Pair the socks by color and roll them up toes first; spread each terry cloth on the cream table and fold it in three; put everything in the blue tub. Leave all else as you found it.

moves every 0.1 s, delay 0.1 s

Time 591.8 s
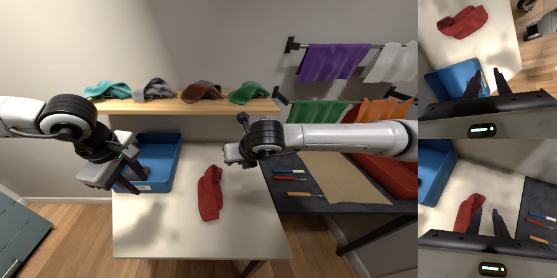C538 R524600343492585553599501514030e602534289 L447594314504598520482520404038e380510265 E500538

R530496499500492500500 L520512504498497500500e522493521
R537495498500490500500 L525515505497496500500
R538495497499490500500 L527518505497496500500
R536495497499490500500 L528518505497496500500
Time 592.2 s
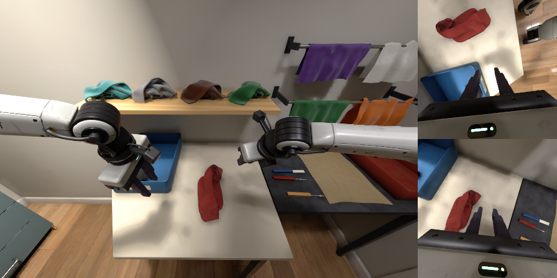C538 R536598342486585552597500525030e614534279 L455599315502599517486517403042e389507274 E500538

R533496497500490500500 L527518505497495500500
R530497497500490500500 L527518505498495500500
R527498497500490500500 L528519505498496500500
R525499497500490500500 L528519505497496500500
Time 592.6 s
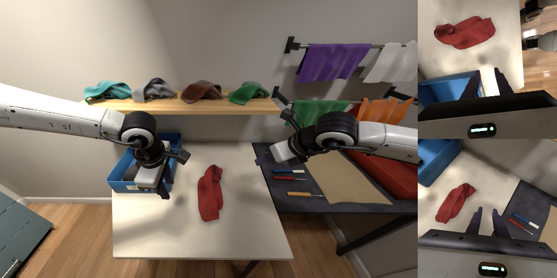C538 R551596341478585548592501540030e626535264 L467607317500599513493513401042e403509285 E500538

R523500496500492500500 L529519505497496500500
R522500496500494499500 L531519505498497500500e533509516
R521500496500495499500 L533518505498497499500
R520500495500495500500 L534519505497496499500
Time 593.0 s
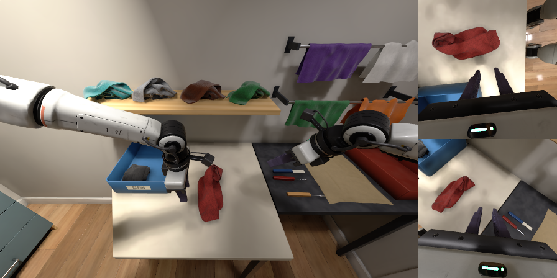C538 R561596339473585546586500551030e631536254 L481615320499600508498508400042e417514294 E500538

R518501495500495500500 L532520505497496499500
R515501495499495500500 L529521504497497500500
R511500496499495500500 L525522504497497500500
R507500497500495500500 L520524503498496499500
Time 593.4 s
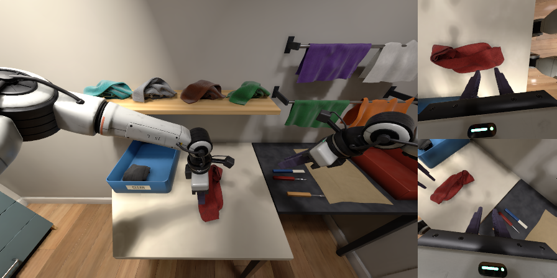C538 R569596337469585543582501557030e634537247 L495624322499600503504503400042e432523299 E500538

R504500499500496500500 L514528502499497499500
L509530502
L505526502
L503520501
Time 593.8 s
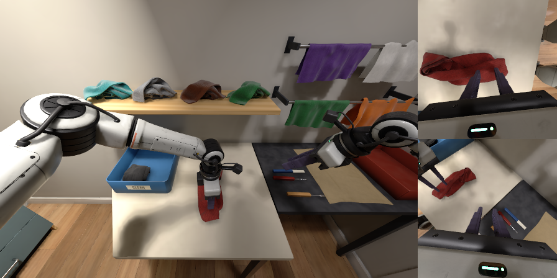C538 R571596336467585541578501562030e635538245 L502636323499600500508500400042e440532301 E500538

L501511500
L500503500
hold
hold
hold
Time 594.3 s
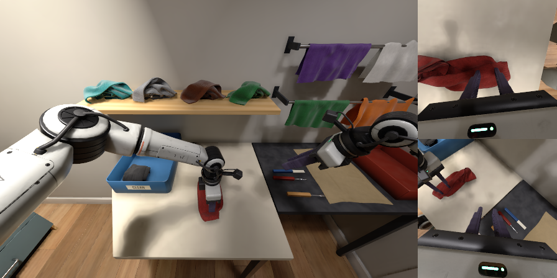C538 R571596336467585541579501562030e635538245 L502642323500600500508500400042e442536301 E500538

L500501500
L500503500
L500505500
L500506500
L500507500
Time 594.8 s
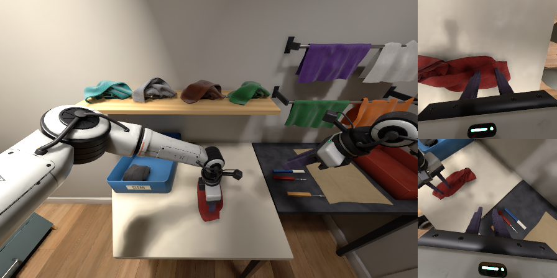C538 R571596336467585541579501562030e635538246 L502642323500600500508500400042e442536301 E500538

L500506500
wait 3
L499505500500500500497
L499505500500500500508
hold
hold
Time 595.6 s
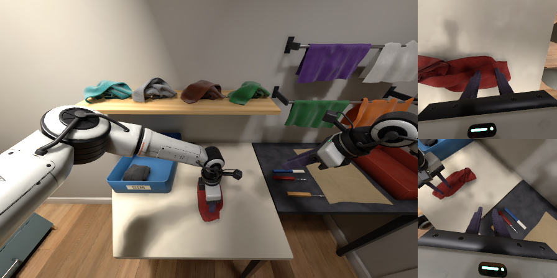C538 R571596336467585541579501562030e635538246 L502642323500600500508500400042e442537301 E500538

L500504500
L500505500500500500497
hold
hold
L499505500500500500497
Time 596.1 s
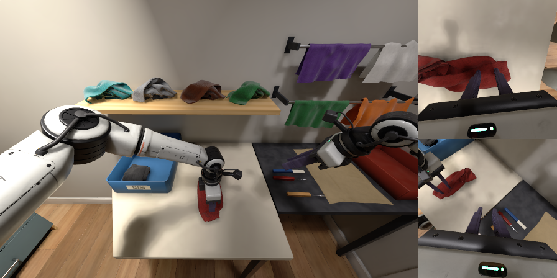C538 R571596336467585541579501562030e635538246 L503642323500600500508500400037e442537302 E500538

hold
L499504500500500501497
hold
L499505499500500500497
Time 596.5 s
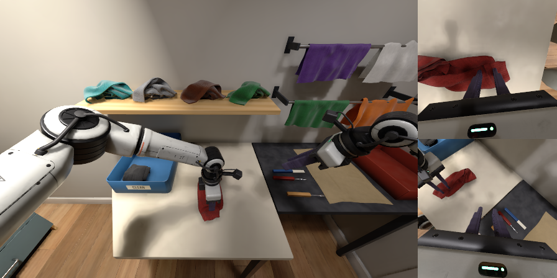C538 R571596336467585541579501562030e635538246 L503642323500600500508500400032e442537301 E500538

hold
L499505500500500500497
hold
L499505499500500501497
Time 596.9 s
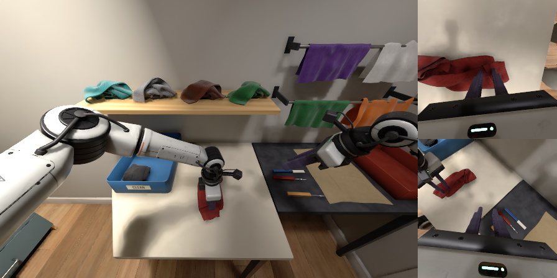C538 R571596336467585541579501562030e635538246 L503642323500600501508501400027e442537301 E500538

hold
L499505500499501500497
hold
L499505499500500500497
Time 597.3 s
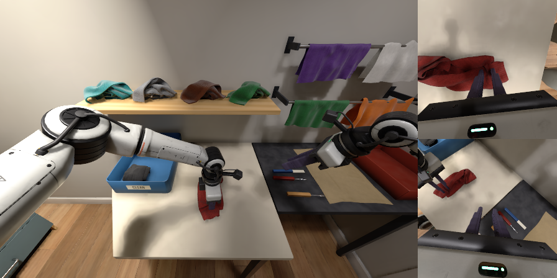C538 R571596336467585541579501562030e634538246 L503642323500600500508500400022e442537301 E500538

hold
L499505499500500501497
hold
L499505500500500500497
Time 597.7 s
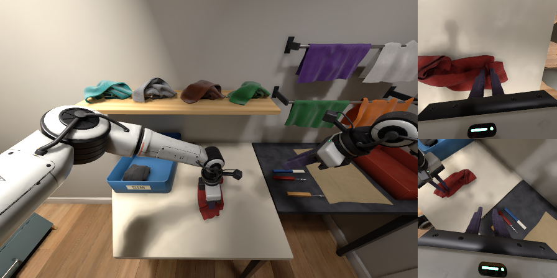C538 R571596336467585541579501562030e635538246 L503642323500600501508501400017e442537301 E500538

hold
L499505499499500500497
hold
L499505499500500501497
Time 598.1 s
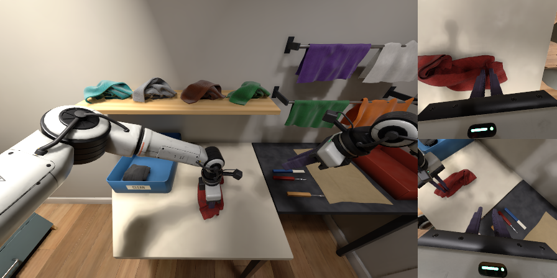C538 R571596336467585541579501562030e635538246 L503642323500600500508500400013e442537301 E500538

hold
L499505499500500500497
hold
hold
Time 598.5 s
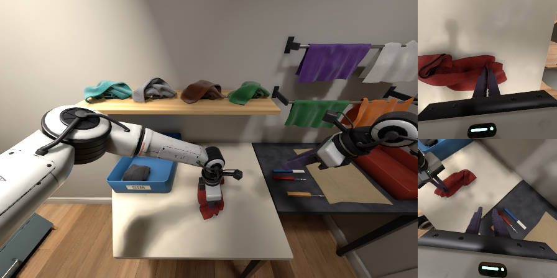C538 R571596336467585541579501562030e634538246 L503642323500600501508501400006e442537301 E500538

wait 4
L499506499
hold
hold
L499506500499500501497
hold
L499506499500500500500
hold
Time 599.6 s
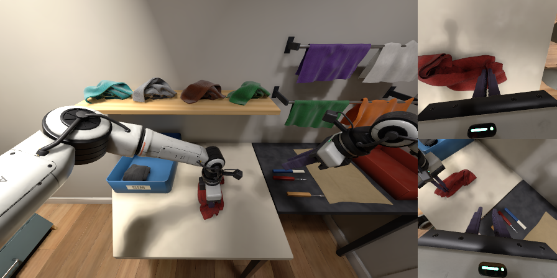C538 R571596336467585541579501562030e635538246 L503642323499600500508500400004e442537302 E500538

hold
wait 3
L499501500
L499495500
L499487501
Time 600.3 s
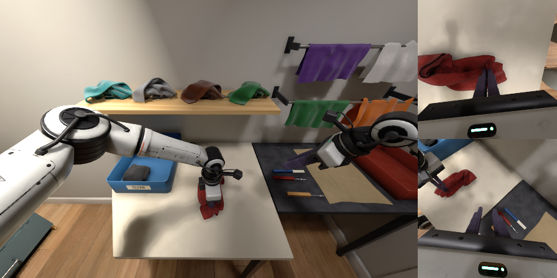C538 R571596336467585541579501562030e635538246 L503642323500600501508501400004e442536301 E500538

L500479503500501500500
L500476505502501500500
L500477507503500500500
L500478509504500501500
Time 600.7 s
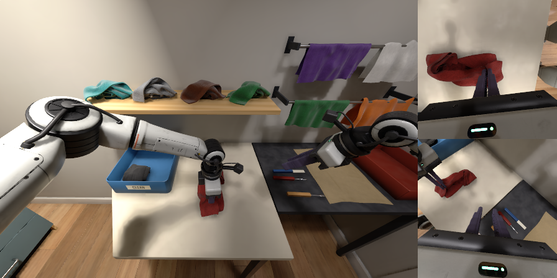C538 R571596336467585541579501562030e635538245 L502634324500600502507502400004e440532301 E500538

L500479510504500501500
L501483509503500500500
L500488507502500500500
L500494504
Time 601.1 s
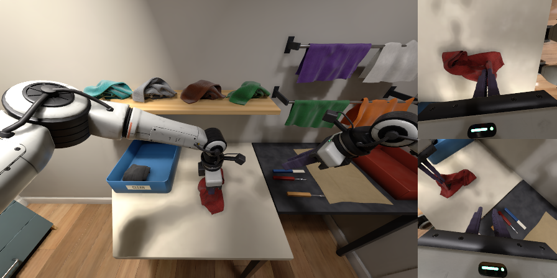C538 R571596336467585541579501562030e634538245 L502625328499600507507507401004e439526300 E500538

hold
hold
hold
hold
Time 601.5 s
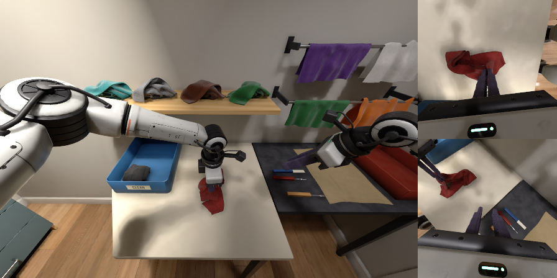C538 R571596336467585541579501562030e634538245 L502624329499600508507508401004e439525300 E500538

hold
hold
hold
hold
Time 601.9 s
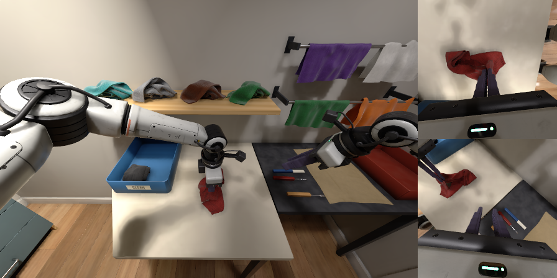C538 R571596336467585541579501562030e635538245 L503624329499600508507508401004e439525300 E500538

hold
hold
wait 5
L501501496500502500500
L503503492500504500500
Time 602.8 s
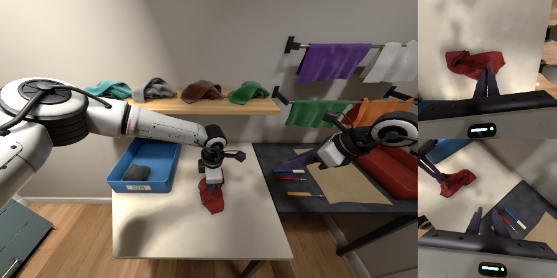C538 R571596336467585541579501562030e635538245 L503624329499600508507508401004e439525300 E500538

L504504489500506500500
L505506487499507500500
L505508489498507500500
L505509492498507500500
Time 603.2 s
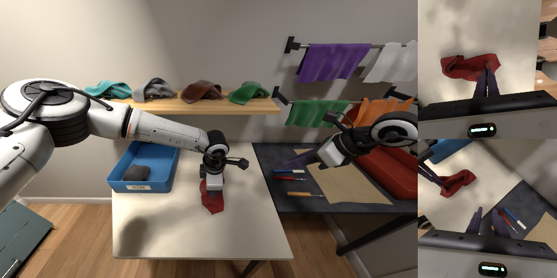C538 R571596336467585541579501562030e635538245 L504626324500600507498507400004e439525300 E500538

L504511497499507500500
L503512501499506500500
L502513503498504500500
L502514504498504500500
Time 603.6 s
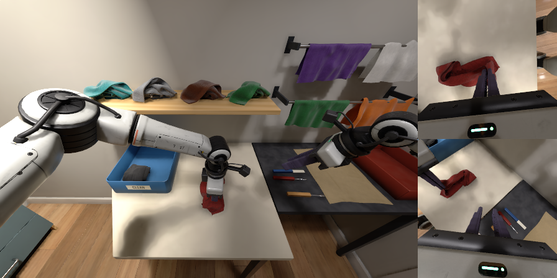C538 R571596336467585541579501562030e635538245 L506631323500600504489504401004e441529301 E500538

L502514506
L501513507500502500500
L501512507
L501511507
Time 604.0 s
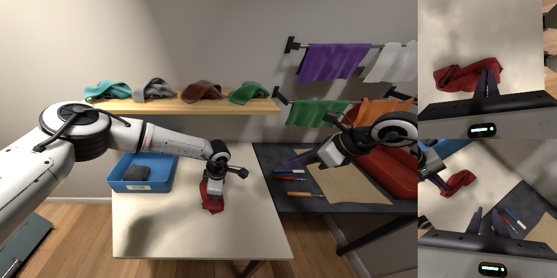C538 R571596336467585541579501562030e634538245 L507637326500600503485503401004e443535301 E500538

L501509506
L501507505
hold
hold
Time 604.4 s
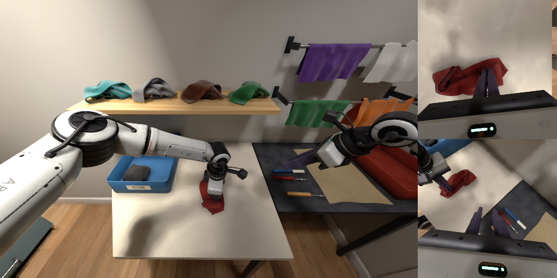C538 R571596336467585541579501562030e635538245 L507640328500600503485503401004e445538301 E500538

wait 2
L500500500500500500540
L500500500500500500540
L500500500500500500540
L500501500500500500540
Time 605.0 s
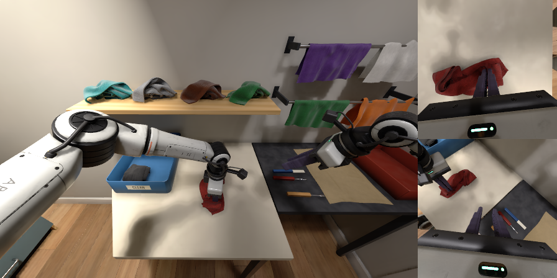C538 R571596336467585541579501562030e635538245 L507640328500600503485503401008e445538301 E500538

L500501500500500500528
hold
L500500500
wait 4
L500502500
L500505499499500500500
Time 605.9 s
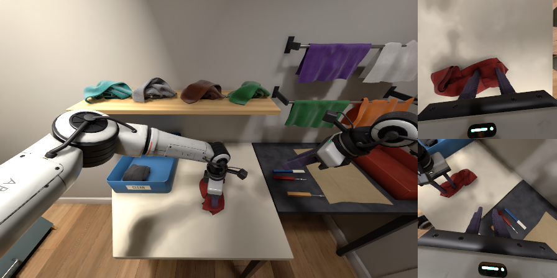C538 R571596336467585541579501562030e635538245 L507641328500600503485503401047e445538301 E500538

hold
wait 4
L500502500
L500503500
L500504500
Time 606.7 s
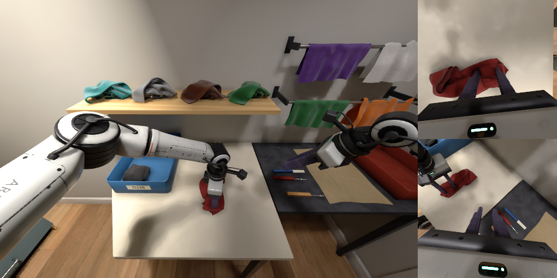C538 R571596336467585541579501562030e635538246 L507642328500600502485502401047e445539301 E500538

hold
hold
hold
L500504500
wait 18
L500505500503500499500
L500505500505500499500
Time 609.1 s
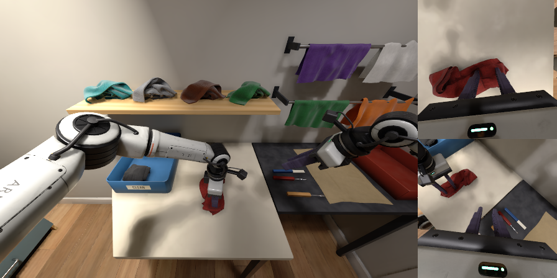C538 R571596336467585541579501562030e635538246 L507642328500600502485502401047e446540301 E500538

L500505500504500499497
L500506500502500500509
L500506500501500500490
hold
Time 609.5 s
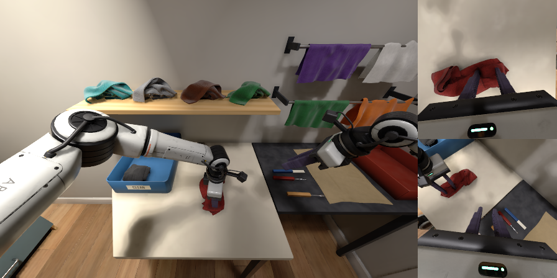C538 R571596336467585541579501562030e635538246 L507642328501600507485507401047e445538301 E500538

hold
hold
hold
L499506500501500500506
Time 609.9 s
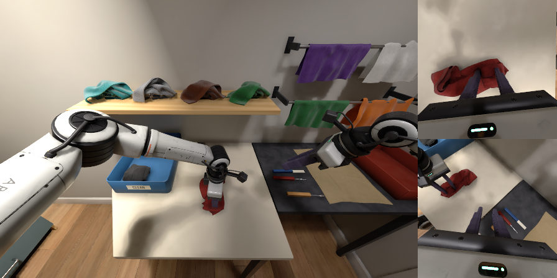C538 R571596336467585541579501562030e635538246 L507642328501600507485507401041e445538301 E500538

L499506501
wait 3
L499506501501500500497
hold
L499505501
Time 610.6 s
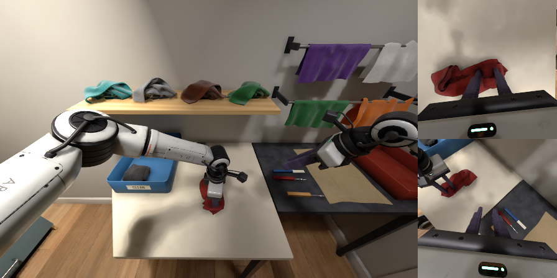C538 R571596336467585541579501562030e635538246 L507642328501600507485507401037e445538301 E500538

L499505501501500500497
hold
L499505501501500500497
hold
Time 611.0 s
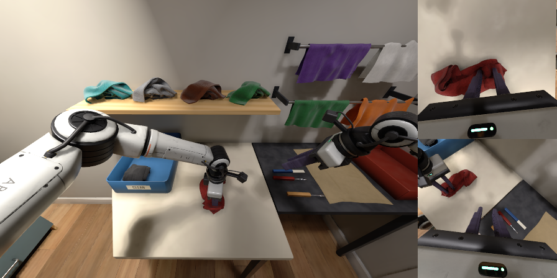C538 R571596336467585541579501562030e635538246 L507642328501600507485507401032e445538301 E500538

L499505501500500500497
hold
L499505501501500500497
hold
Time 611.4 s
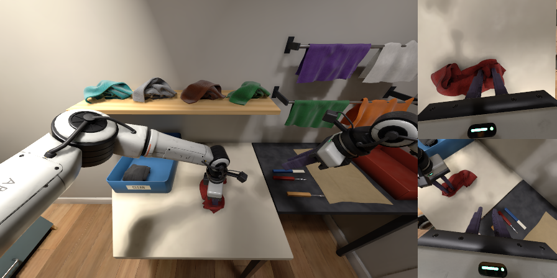C538 R571596336467585541579501562030e635538246 L507642328501600506485506401026e445538301 E500538

L499505501501500500497
hold
L499505501500500500497
hold
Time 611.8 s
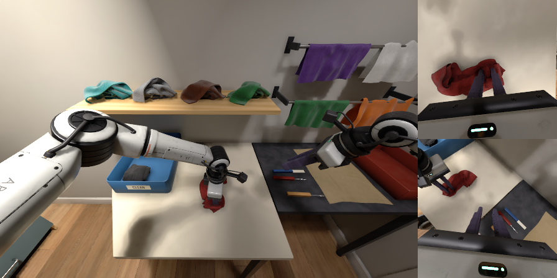C538 R571596336467585541579501562030e635538246 L507642328501600507485507401021e445538301 E500538

L499505501500500500497
hold
L499505501501500500497
hold
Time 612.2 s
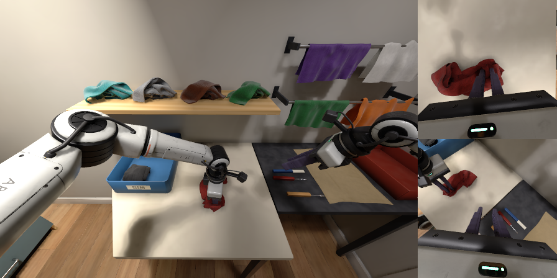C538 R571596336467585541579501562030e635538246 L507642328501600506485507401016e445538301 E500538

L499505500500500500497
hold
L499505501500500500497
hold
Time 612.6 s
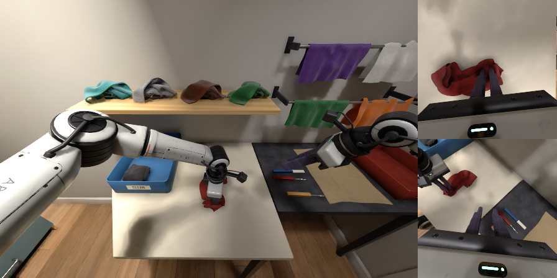C538 R571596336467585541579501562030e635538246 L507642328502600507485507401012e444538301 E500538

L499505500
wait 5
L499506500
hold
L499505500
hold
hold
L499505500500500501497
hold
hold
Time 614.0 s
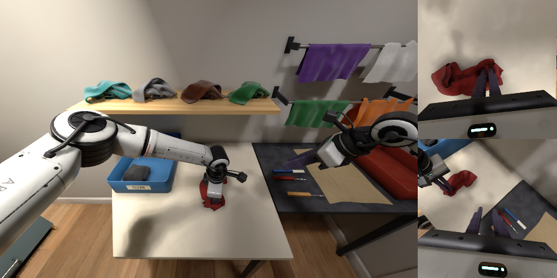C538 R571596336467585541579501562030e635538246 L507642328501600507485507401009e445538301 E500538

hold
L499505500500500500497
hold
hold
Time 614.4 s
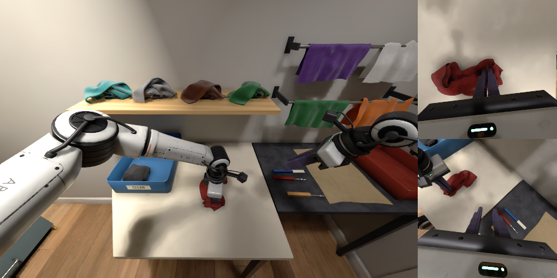C538 R571596336467585541579501562030e635538246 L507642328501600507485507401004e445538301 E500538

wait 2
L499500502501499500500
L498493504503499500500
L497484506505499499500
L498476507505499499500
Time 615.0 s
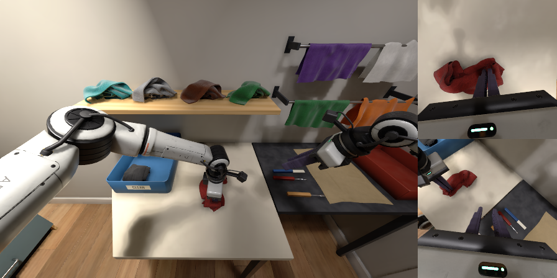C538 R571596336467585541579501562030e634538245 L507640329501599510486510401004e444537301 E500538

L498473507505499500500
L498473507505499500500
L498474507506499499500
L497475507506499499500
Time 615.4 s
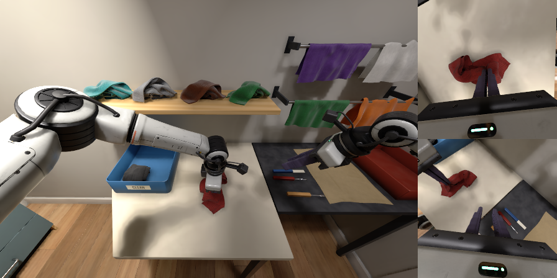C538 R571596336467585541579501562030e634538245 L506628332502598518488518402004e441528301 E500538

L498479505504499500500
L499485504503499500500
L500493502
hold
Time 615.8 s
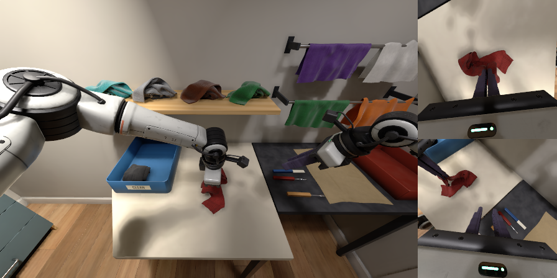C538 R571596336467585541579501562030e634538245 L505620334503597524489524404004e438522299 E500538

hold
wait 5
L500502495499500500500
L500504489497499500500
L501507485496498500500
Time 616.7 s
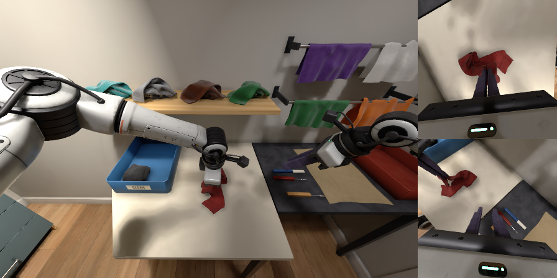C538 R571596336467585541579501562030e635538245 L505620333503597524489524403004e438522299 E500538

L502509482495498500500
L502511483494497501500
L501511487493497501500
L501512491493498500500
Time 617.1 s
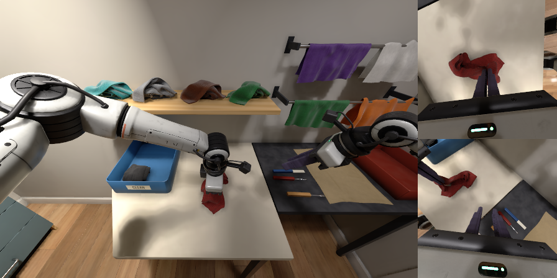C538 R571596336467585541579501562030e635538245 L506624326501599516492516402004e439524300 E500538

L501513495494498500500
L501515500494499500500
L501515504494499500500
L501515505495500500500
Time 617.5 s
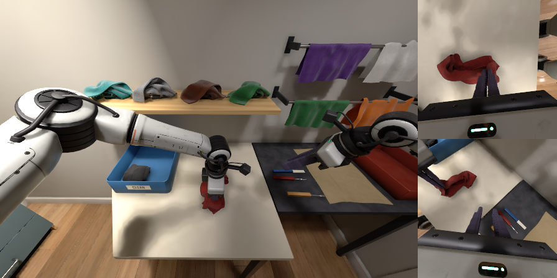C538 R571596336467585541579501562030e635538245 L506630324500600506495506400004e441530301 E500538

L501516506496500500500
L501515508
L500514509
L500511507
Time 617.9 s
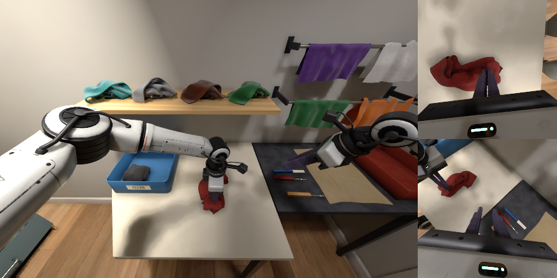C538 R571596336467585541579501562030e635538245 L506637327500600500495500400004e443537301 E500538

L501508505
hold
L500501501
hold
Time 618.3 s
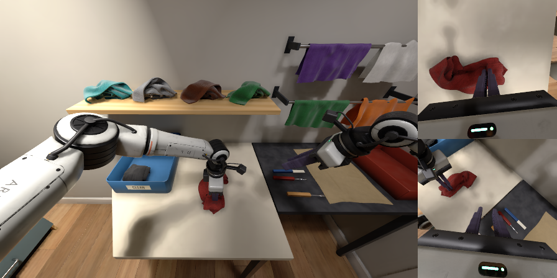C538 R571596336467585541579501562030e635538245 L507640329500600500495500400004e445540301 E500538

hold
hold
L500500500500500500530
hold
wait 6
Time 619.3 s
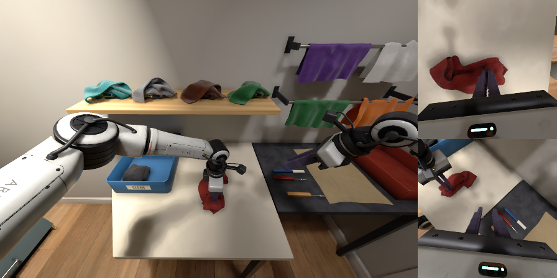C538 R571596336467585541579501562030e635538245 L507640329500600501495501400015e445540301 E500538

hold
hold
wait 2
Re500500500 L500492500499497500500e501492500
L500484499499493501500
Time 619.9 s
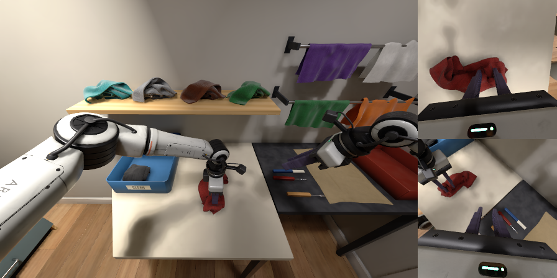C538 R571596336467585541579501562030e635538245 L507640329500600500496500400034e445540301 E500538

L500482499500492501500
L500484499500493500500
L500490500500495500500
L500496500
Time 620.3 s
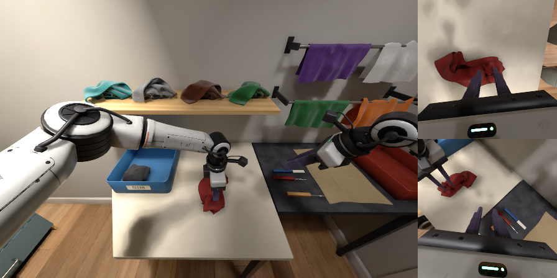C538 R571596336467585541579501562030e635538245 L506633329500600500507500400034e444535301 E500538

hold
hold
hold
L500500500500497500540
L500500500500493500540
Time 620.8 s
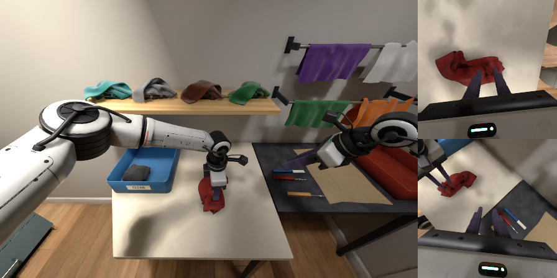C538 R571596336467585541579501562030e635538245 L507632329500600500508500400034e444534301 E500538

L500500500500489500540
L500500499500486500540
L500500499500485500540
L499500499500485500530
